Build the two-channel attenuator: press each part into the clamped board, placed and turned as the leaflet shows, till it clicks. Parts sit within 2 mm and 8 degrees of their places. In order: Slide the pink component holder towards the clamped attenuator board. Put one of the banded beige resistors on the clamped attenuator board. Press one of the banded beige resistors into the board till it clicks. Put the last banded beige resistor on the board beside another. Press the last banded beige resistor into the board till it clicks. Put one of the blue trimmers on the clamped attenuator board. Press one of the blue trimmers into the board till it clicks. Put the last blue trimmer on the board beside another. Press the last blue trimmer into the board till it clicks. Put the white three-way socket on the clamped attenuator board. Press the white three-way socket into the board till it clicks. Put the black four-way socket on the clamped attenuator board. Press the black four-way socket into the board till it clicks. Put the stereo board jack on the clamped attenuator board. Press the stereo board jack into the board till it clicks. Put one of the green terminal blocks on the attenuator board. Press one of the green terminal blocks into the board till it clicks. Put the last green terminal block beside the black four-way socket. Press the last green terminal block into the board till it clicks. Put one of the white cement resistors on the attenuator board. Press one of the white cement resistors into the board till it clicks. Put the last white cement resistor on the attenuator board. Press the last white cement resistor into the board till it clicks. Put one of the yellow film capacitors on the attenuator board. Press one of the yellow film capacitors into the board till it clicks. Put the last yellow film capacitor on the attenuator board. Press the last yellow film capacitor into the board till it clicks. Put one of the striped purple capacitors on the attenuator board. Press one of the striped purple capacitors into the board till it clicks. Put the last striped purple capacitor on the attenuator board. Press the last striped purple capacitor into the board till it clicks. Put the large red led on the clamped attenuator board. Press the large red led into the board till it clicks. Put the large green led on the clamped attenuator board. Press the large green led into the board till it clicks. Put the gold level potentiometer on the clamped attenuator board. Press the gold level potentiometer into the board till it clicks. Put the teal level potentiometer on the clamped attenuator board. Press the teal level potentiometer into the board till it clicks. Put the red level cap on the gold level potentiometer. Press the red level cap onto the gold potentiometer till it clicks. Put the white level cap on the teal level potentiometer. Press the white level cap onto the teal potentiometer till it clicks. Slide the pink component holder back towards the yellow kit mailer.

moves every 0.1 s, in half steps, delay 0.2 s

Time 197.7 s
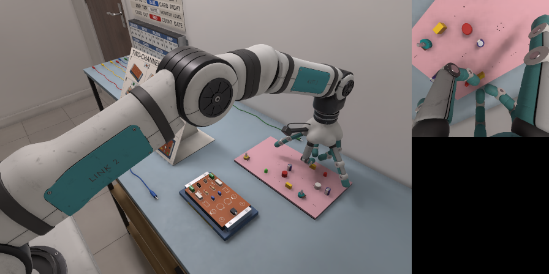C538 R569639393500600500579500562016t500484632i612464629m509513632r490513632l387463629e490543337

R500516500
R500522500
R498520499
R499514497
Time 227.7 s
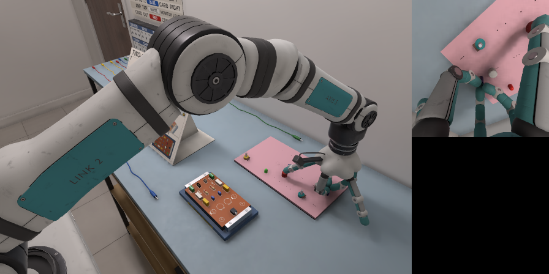C538 R570643368500600500579499561007t500489633i612464630m507509633r493509633l388464630e491531325

Rl504501503
hold
R498496499
R498484499
R497468498
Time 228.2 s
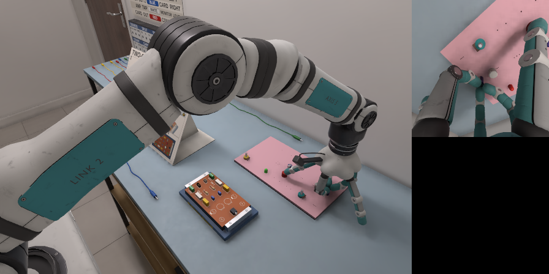C538 R570643368500600500579500561007t500489633i610464632m507510633r493509633l393465634e491531325

R489460498
R480458498
R469460498
R457468498
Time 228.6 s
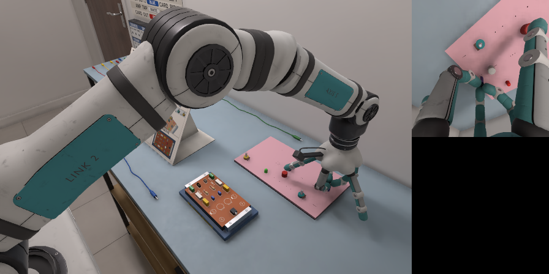C538 R569636368500600501579499561007t500489633i609464632m507510633r493509633l393465634e488525324

R448476497499500502500
R440482495l501500501
R427488494
R412492495
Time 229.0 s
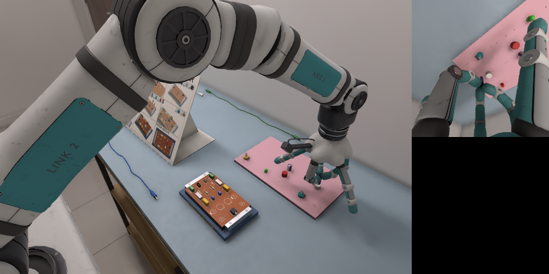C538 R559630367500600500579500561007t500489633i609464632m507510633r493509633l393465634e481515323

R395494494
R381496493499498502500
R377498492
R384502492
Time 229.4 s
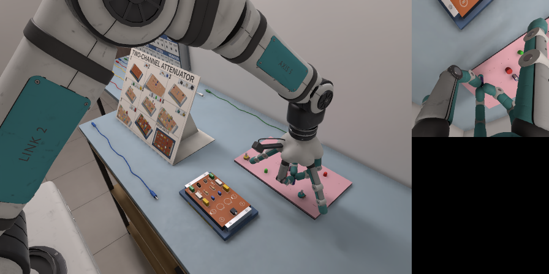C538 R538629366500600500579500561007t500489633i609464632m507510633r493509633l394465635e468503321

R400506492
R417510495
R439516497
R459520495
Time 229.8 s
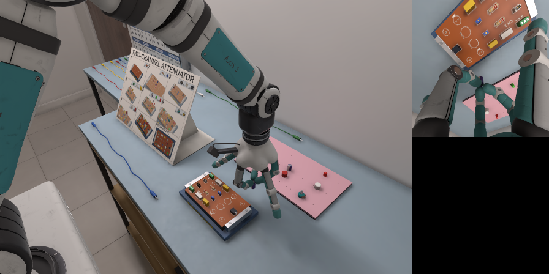C538 R514630365500600500579500562007t500489633i609464632m507510633r493509633l394465635e457495319

R479520497
R492516498
R499510497
hold
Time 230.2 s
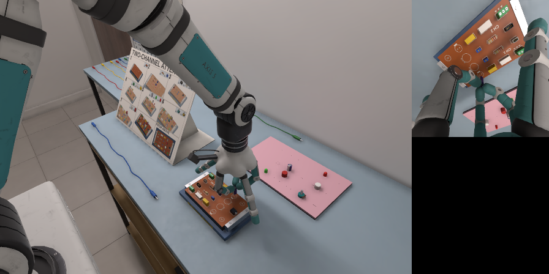C538 R506634365500600500579501562007t500489633i609464632m507510633r493509633l394465635e457495321

hold
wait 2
R499500497
R499502497
R499502497
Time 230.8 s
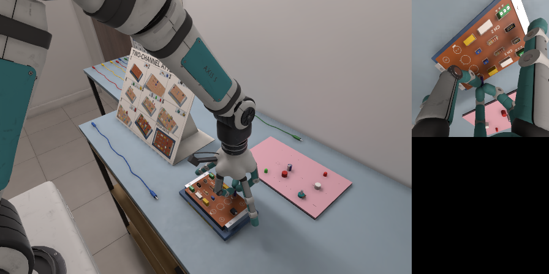C538 R506635365499600500579501562007t500489633i609464632m507510633r493509633l394465635e457495321

R501502498
R501502498
hold
R499500497
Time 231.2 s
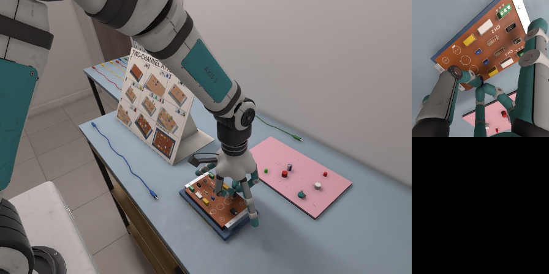C538 R506636365499600500579501562007t500489633i609464632m507510633r493509633l394465635e457496321

hold
hold
R499498497
Rm499500500
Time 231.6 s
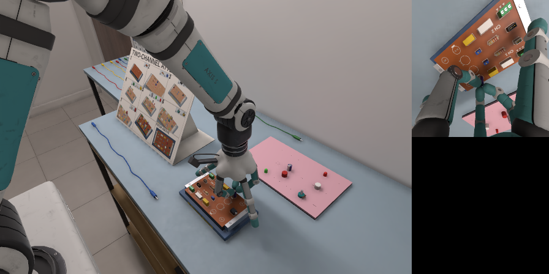C538 R506636365499600500579501562007t500489633i609464632m507510633r493509633l394465635e457496321

Rt500499500m500501500r500501500
Rm501501500r499501500
Rt500498500
Rt500496500i501500499m502503500r498504500l497499498
Ri502499498r498503500l495499496
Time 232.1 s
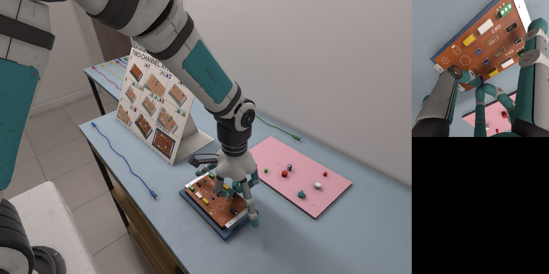C538 R506636365499600500579501562009t500488633i609464632m508510633r492509633l394465635e457496321

Ri503499497l495499496
Rl496499497
R499496497
R499492497i504499497
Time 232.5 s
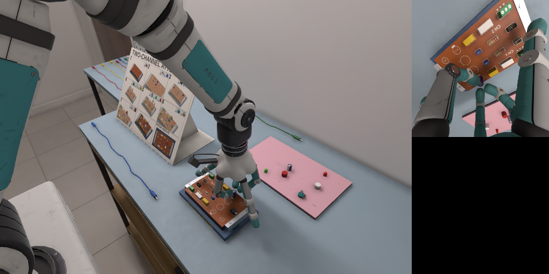C538 R506636365499600500579501562015t500484633i610464632m510513633r491512633l389464631e457496321

R499490497l499499499
R498490499i502499498l498499498
hold
Rl499500499
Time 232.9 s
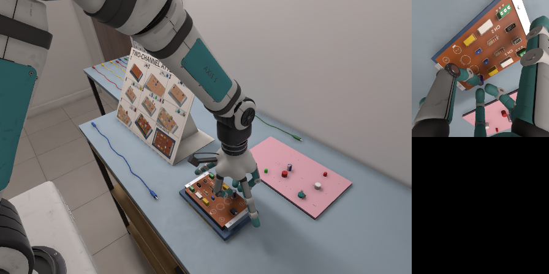C538 R506635365499600500579501562016t500484633i612464630m510513633r490512633l389464630e457495321

Rt500502500m498498500r502498500
Rt500505500m496496500r504496500
hold
Rt500505500m497495499r503495499
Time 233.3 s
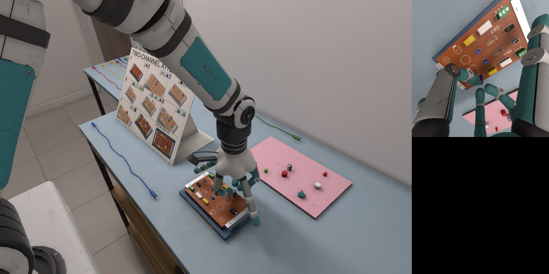C538 R506635365499600500579501562012t500486633i613463629m508512633r492511633l387463629e457495321

Rt500505500m497495499r503495499
Rt500505500m496495500r504495500
Rt500505500m495495501r505495502
Rt500501499m497499498r503499498l501500501
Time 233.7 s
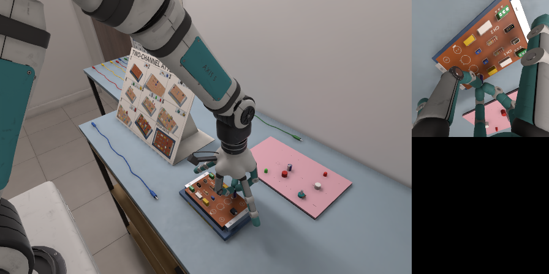C538 R506635365499600500579501562001t500492633i613463629m507506634r494506634l387463629e457495321

Rt500502499i498501502m496498497r504498497l503501503
R499504497t500503498l504501503
R499508497i497501502m496498498r504498498l503501502
R499512497i498501502l501500501
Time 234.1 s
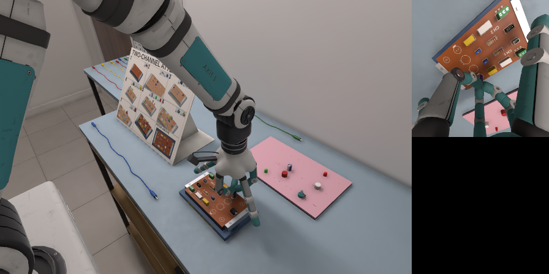C538 R506635365499600500579501562000t500493633i612464630m506506635r494505635l389464631e457495321

R499514497i498501502l502501502
R498520496i497501503
R498524496i499500501l502501502
Rl501500501
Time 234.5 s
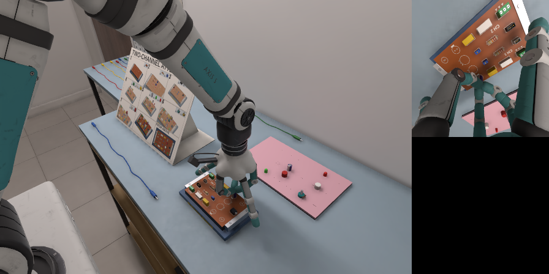C538 R506636365500600500579500562000t500494633i609465633m506505633r494504633l392465633e458496321

R497520494
R497512494l499500499
R497502494
R499492495
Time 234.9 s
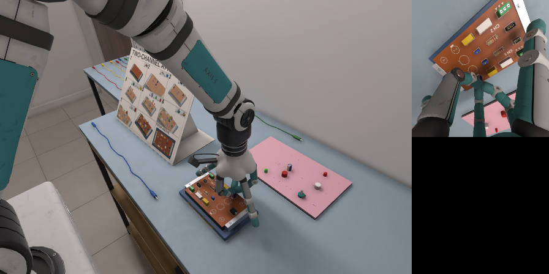C538 R506636365500600500579500562000t500493633i609465633m506505633r494504633l392465634e457496321

R498484496l497499497
R499478497t500500499i501500499m498500498r502501498
R499476497t500494499i503499497m501504498r499505498
R499482497t500491499i504499496m503507499r497508499
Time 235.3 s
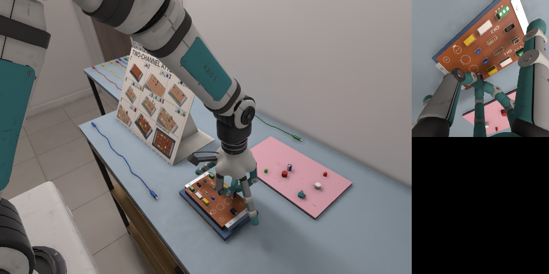C538 R506633365499600500579501562000t500493634i609464633m506506635r494505635l394466635e456495320

R499488497i504499496m503507499r497507499
R501492498t500495500
Ri503499498
hold
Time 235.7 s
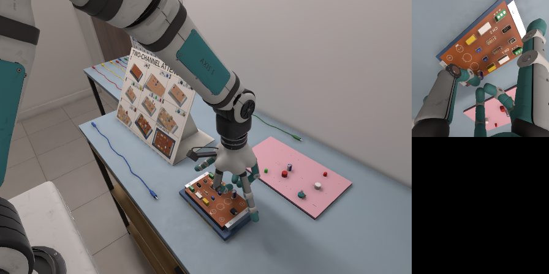C538 R506631365499600500579501562015t500485633i609465633m509512633r491512633l394466635e455494319

Ri504499496
R501500498
R511498504
R527498514
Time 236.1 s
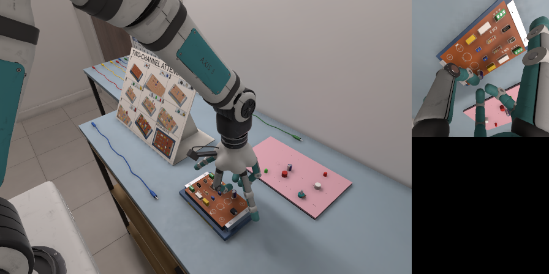C538 R506631365499600500579501562016t500484633i612464630m510513633r490513633l394466635e455494319

R543500525
R559500535t500498500m501501500r499501500
R578498546
R591498554
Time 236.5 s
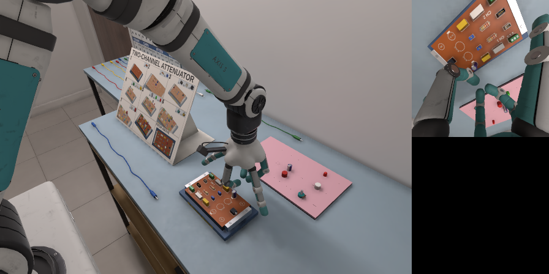C538 R516631371499600499579501562017t500484633i613464629m510513633r490513633l394466635e460498323

R595500559501500498500
R592500557
R583504549
R571508542
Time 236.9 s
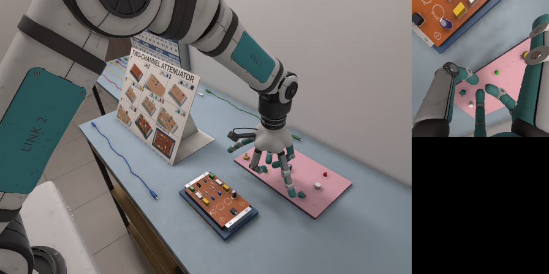C538 R536631384499600499579501562019t500482633i613464629m511514633r489514633l394466635e472511330

R555512532
R540516523
R523518511
R511518504
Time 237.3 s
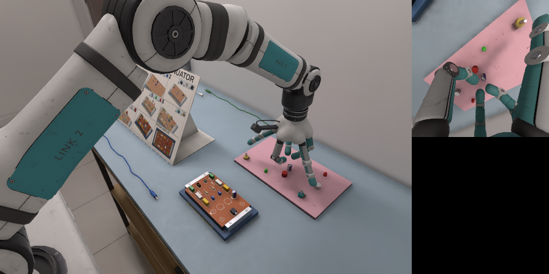C538 R549634392499600499579501562019t500482633i613464629m511514633r489514633l394466635e479523335

hold
R500502500
hold
hold
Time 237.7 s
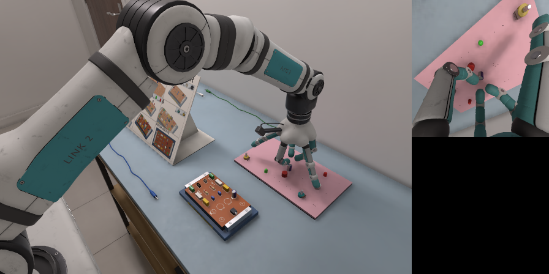C538 R551637393500600500579500562019t500482633i613464629m511514633r489514633l394466635e481526336

R499506497
R499516497501502498500
R498522499
R498522499
R499516497
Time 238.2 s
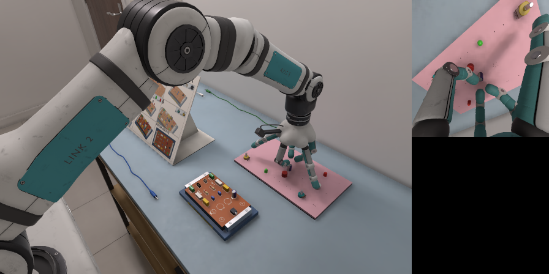C538 R551639393500600500579500561019t500482633i613464629m511514633r489514633l394466635e481527337

R499508497
R499502497
hold
Rt500502500m498498500r502498500l494498494
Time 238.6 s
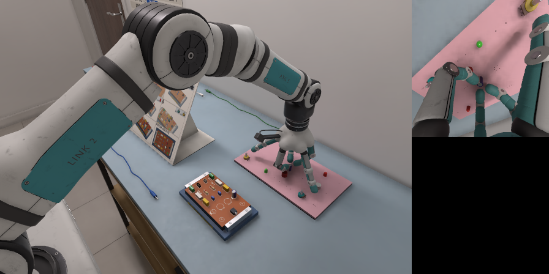C538 R551643393501600500579500561019t500482633i613464629m511514633r489514633l394466635e482528337

Rt500505500m496496500r504496500
Rt500505500
Rt500505500m497495499r503495499
Rt500505500m497495499r503495499l495498495
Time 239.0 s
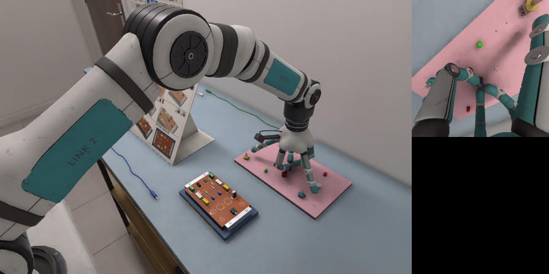C538 R551643393501600500579500561012t500486633i613464629m508511633r492511633l392465634e482528337

Rt500505500m497495499r503495499
Rt500501499m499499499r501499499
Rt500501498i497501503m499499498l497499497
Ri496501504r502499497l498499498
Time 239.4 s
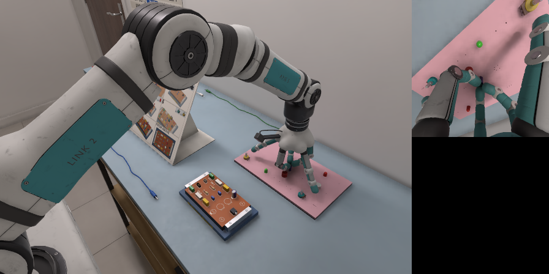C538 R551642393501600500579499561007t500488634i613464629m507509634r493509634l391465633e482528337

Ri495501504l499500499
Ri496501503r501499499
hold
Ri499501501l498499498
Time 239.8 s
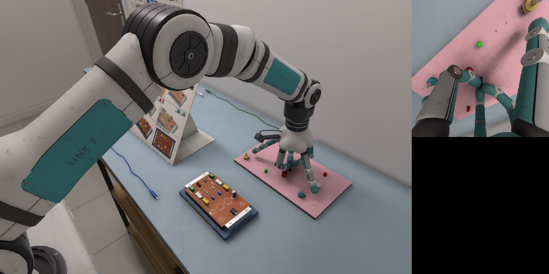C538 R551643393501600500579500561007t500488633i608465633m507509633r493509633l393465634e482528337

R499496497
R499484497
R498470496i499500501
R492460493
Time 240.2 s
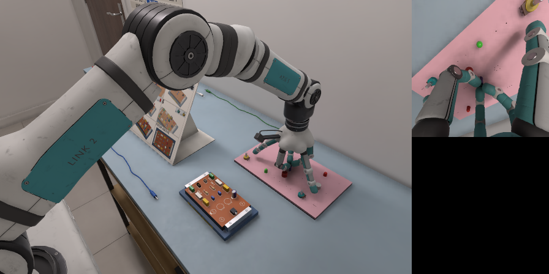C538 R551642393500600500579500561007t500488633i607466634m507509633r493509633l394465635e481527337

R486458489
R477460484
R468468476
R461474472
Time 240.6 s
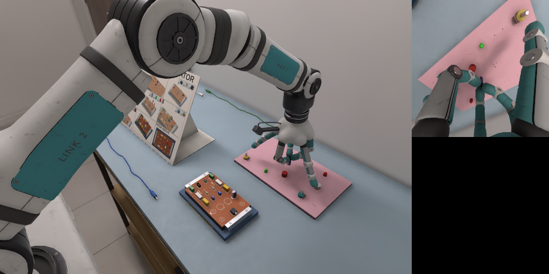C538 R548633391501600500579499561007t500488633i606466635m507509633r493509633l394465635e478520335

R454478468
R447484464499498502500
R439490457
R427496447
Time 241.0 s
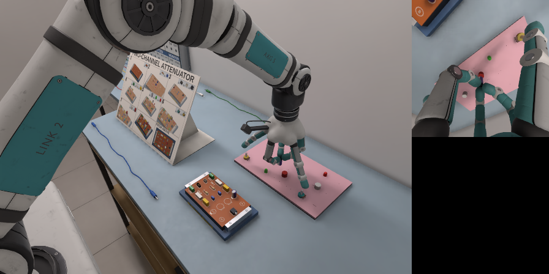C538 R537629384501600500579500562007t500488633i606466635m507509633r493509633l394465635e471510330

R411496438
R401496432502498501500
R397498430501496503500
R401502432
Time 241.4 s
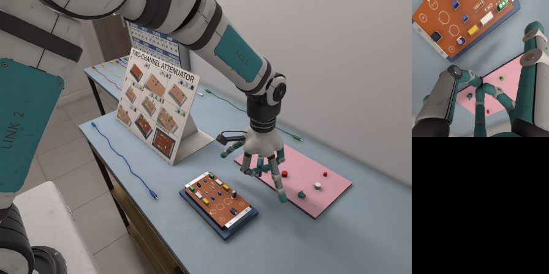C538 R519628371501600501578499562007t500488633i606466635m507509633r493509633l394465635e460498322

R409504437499498502500
R424506448
R439510457
R458516468
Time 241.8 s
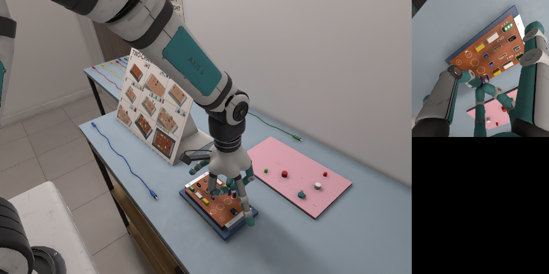C538 R499629358500600501577500564007t500488633i606466635m507509633r493509633l394465635e449489314

R473520479
R486520489
R496516495
R499508497
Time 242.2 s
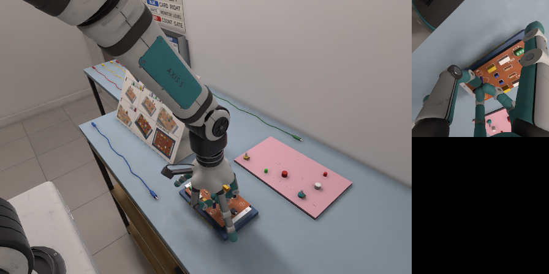C538 R492634354500600500577500563007t500488633i606466635m507509633r493509633l394465635e448489313

R499502497
hold
hold
R501500498
hold
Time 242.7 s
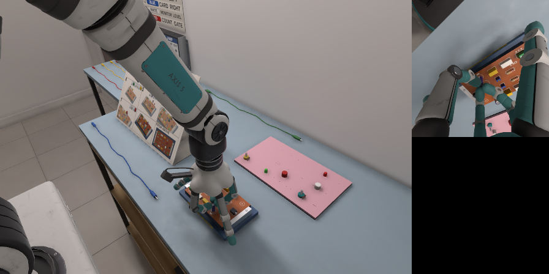C538 R492635354499600500577500564007t500488633i606466635m507509633r493509633l394465635e448489314

R501502498
R499502497
R499502497
R499502497
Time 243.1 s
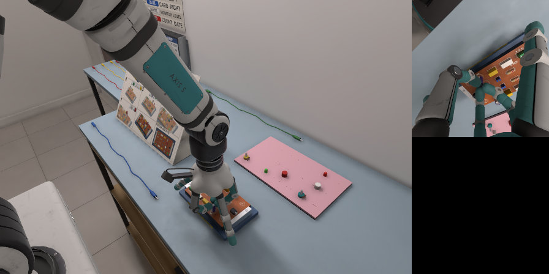C538 R492636354499600500577500564007t500488633i606466635m507509633r493509633l394465635e449490314

hold
hold
hold
Rl498500499
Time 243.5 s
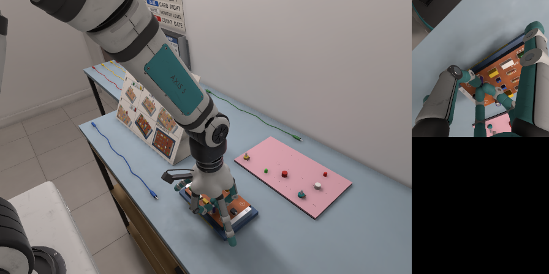C538 R492636354499600500577500564007t500488633i606466635m507509633r493509633l394465635e449490314

Rt500499500m500499500r500500501l499500500
Rm500501500r500501500
Rm501501500r499501500
Rt500496500i503499498m502504500r498504500l498499498
Ri504499496r498504500l495498496
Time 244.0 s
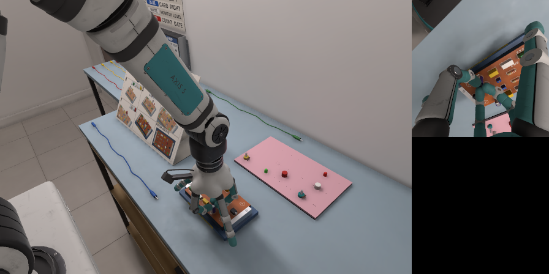C538 R492636354499600500577500564008t500488633i606466635m507509633r492509633l394466635e449490314

Ri505498496
hold
Ri503499497m500501500l496499497
R499494497
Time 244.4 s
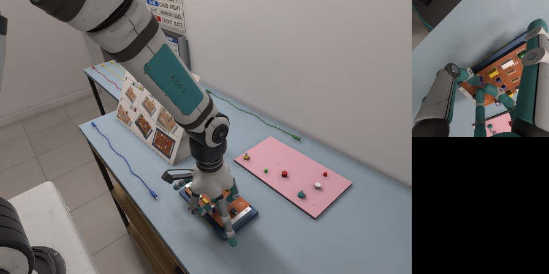C538 R492636354499600500577500564015t500484633i611464631m509512633r491513633l390464632e449490314

R499492497
R498490496
R498492496l498499498
hold
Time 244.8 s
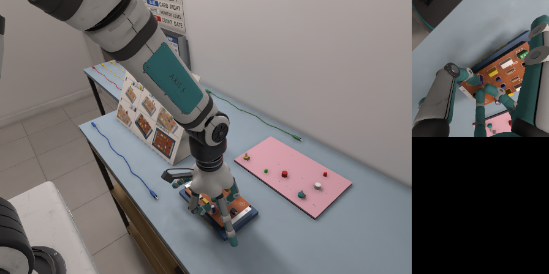C538 R492635354499600500577500564016t500484633i612464629m509513633r490513633l389464631e448489314

hold
Rt500503500m498497500r503497500l499500499
Rt500505500m497496500r503496500
Rt500505500m497496500r503495500
